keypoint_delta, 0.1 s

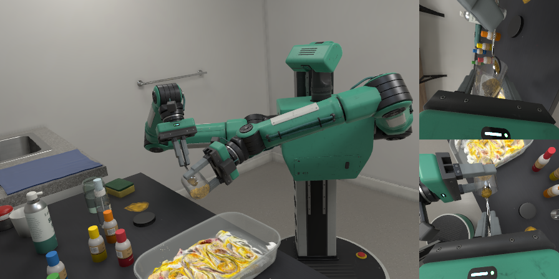R -109 327 872, 17 87 -46, -94 -1 -35, 7. L -79 358 775, -80 37 -46, 32 93 19, 57. Camera 480, -3 29 96, 99 10 0

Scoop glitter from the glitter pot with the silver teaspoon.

R500500500494500498506500502 L500500500495484497506515504
